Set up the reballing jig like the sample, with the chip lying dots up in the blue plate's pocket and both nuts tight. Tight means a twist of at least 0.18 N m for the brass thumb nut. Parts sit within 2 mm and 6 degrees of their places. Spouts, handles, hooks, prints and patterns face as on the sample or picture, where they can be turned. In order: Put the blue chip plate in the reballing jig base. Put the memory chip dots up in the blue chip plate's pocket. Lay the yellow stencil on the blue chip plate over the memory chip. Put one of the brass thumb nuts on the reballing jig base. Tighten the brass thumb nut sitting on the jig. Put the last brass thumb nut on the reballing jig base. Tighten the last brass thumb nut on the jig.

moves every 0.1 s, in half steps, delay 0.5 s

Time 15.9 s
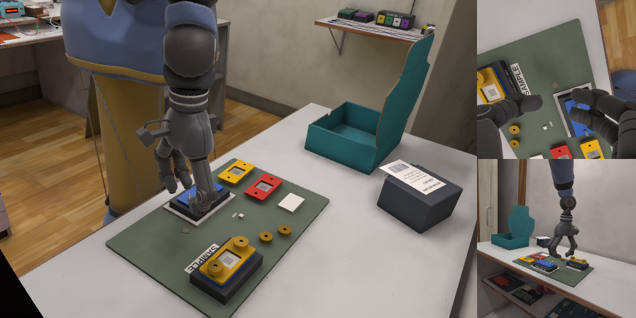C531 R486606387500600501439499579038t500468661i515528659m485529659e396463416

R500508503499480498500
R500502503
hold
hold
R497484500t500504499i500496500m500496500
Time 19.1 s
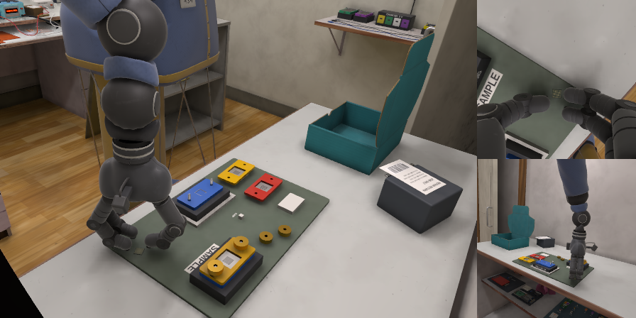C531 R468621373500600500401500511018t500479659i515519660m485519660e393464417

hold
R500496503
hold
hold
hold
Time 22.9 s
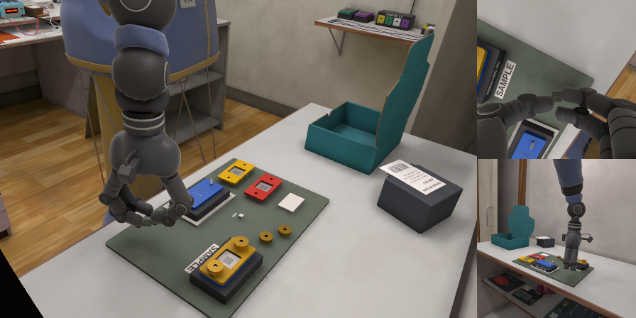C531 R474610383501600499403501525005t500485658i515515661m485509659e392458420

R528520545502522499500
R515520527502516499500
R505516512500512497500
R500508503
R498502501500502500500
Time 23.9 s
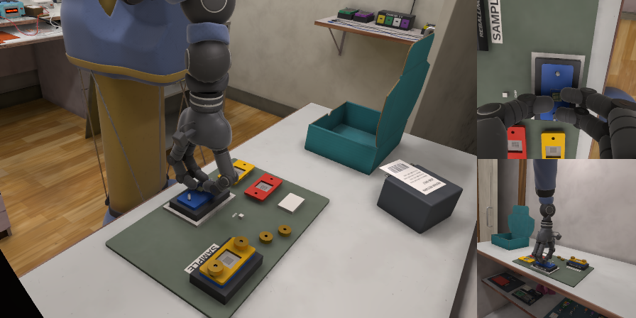C531 R491615409500600500418501558005t500485658i515515661m485509659e404462415

R498496501
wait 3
R500500503500506500500
R500502503500514500500
R501504502500514500500
R501504502
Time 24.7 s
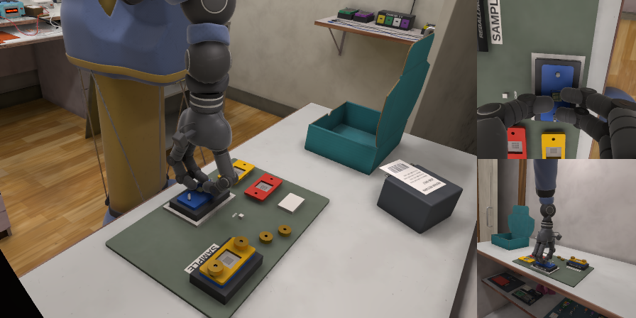C531 R491615409500600500418500558005t500485658i515515661m485509659e404462415

R500506503
R500496503
hold
hold
hold
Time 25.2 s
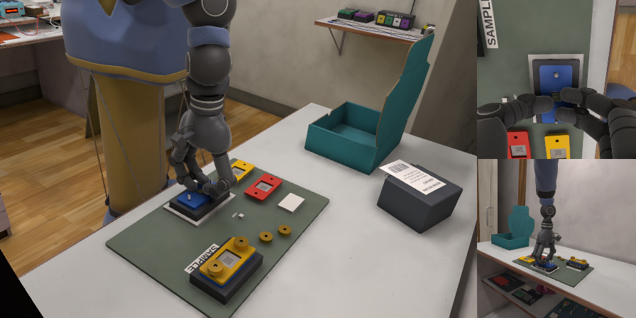C531 R492616409500600500423500564005t500485658i515515660m485509659e405464414

hold
Rt500503499i500494497
hold
R500496503
R500494503
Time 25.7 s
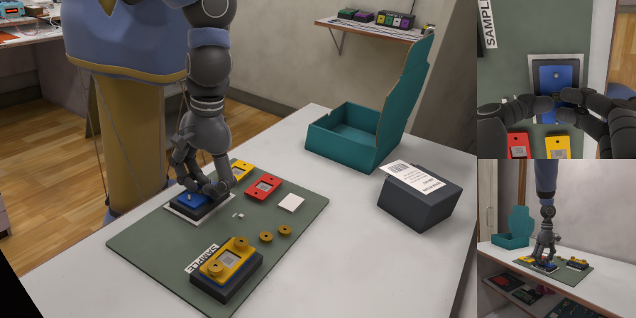C531 R492616409500600500423500564005t500485658i515515660m485509659e405464414

hold
hold
hold
hold
R500498503499502498500
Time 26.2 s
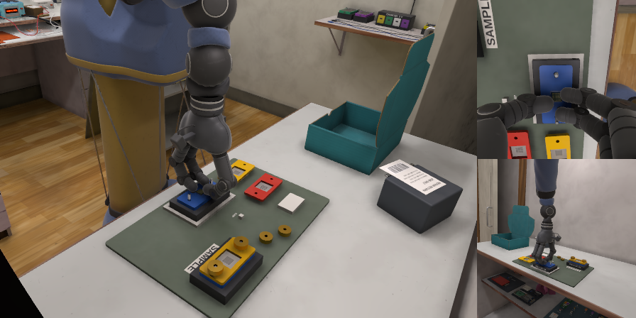C531 R492616409500600500423500564005t500484659i515514660m485509659e405464414

R501500504
R500502503
R500504503
R500496503
hold
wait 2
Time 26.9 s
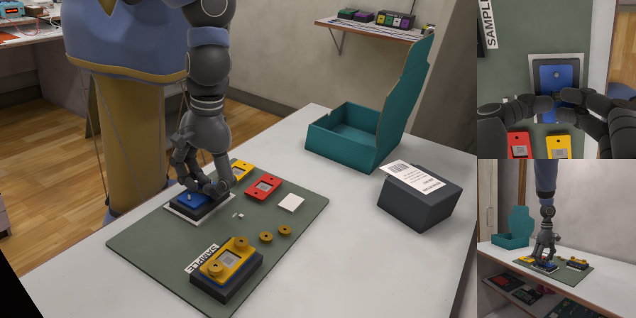C531 R492616409500600499424501565005t500484659i515514660m485509659e404464414

hold
hold
hold
R500494503
hold
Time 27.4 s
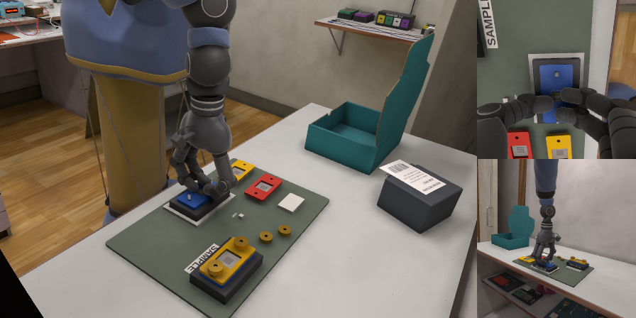C531 R492616409500600500424501565005t500484659i515514660m485509659e404464414

hold
hold
R497496503
R497498503501498502500
R497500503
R500502503500500500500i500495498
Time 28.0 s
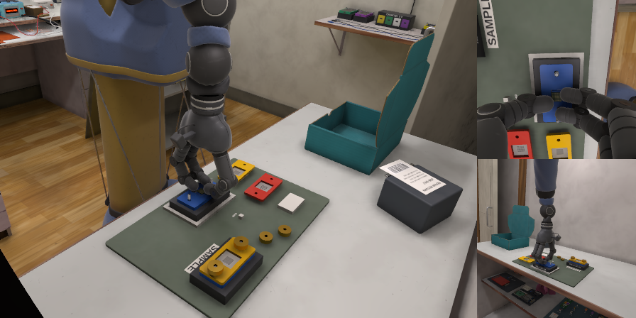C531 R492616409500600500424501565005t500484659i515514660m485509659e404464414

R500504503
R498496501
hold
hold
hold
hold
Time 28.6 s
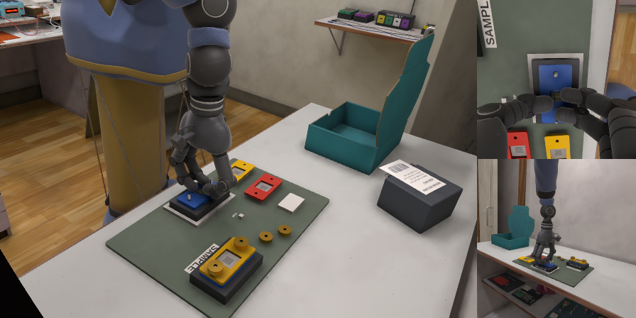C531 R492616410500600500423500564005t500484659i515514660m485509659e404464414

hold
Rt500502499i500497499
Rt500501500i500499500
Rt500499500i500501500m500501500
Rt500497500i500503500m500503500
Rt500495500i500504500m500505500
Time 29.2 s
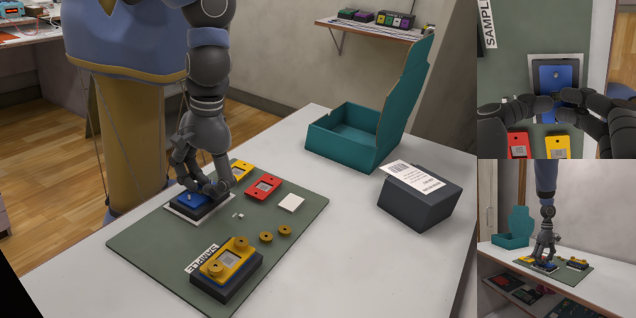C531 R492616409500600500423500564005t500484659i515514660m485509659e404464414

Rt500495500i500505500m500508501
Rm500507501
Rm500505501
hold
hold
